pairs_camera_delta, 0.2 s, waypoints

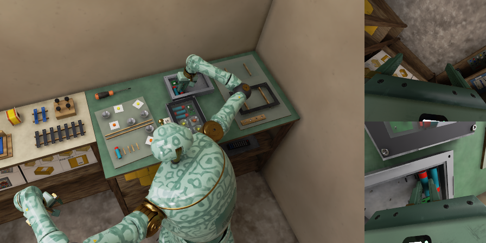R -6 -185 1662, -34 57 74, -88 8 -47, 17. L -556 386 1214, -4 53 85, -56 69 -46, 110. Base. Camera 2138, 5 -53 -85

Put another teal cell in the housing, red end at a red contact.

R: position x=+0 y=+6 z=+9 rotation rx=-0.3 ry=+0.2 rz=-0.1 grip=-8 | L: position x=+0 y=+0 z=+0 | base forward=+0 left=+0 turn_left=+0.0
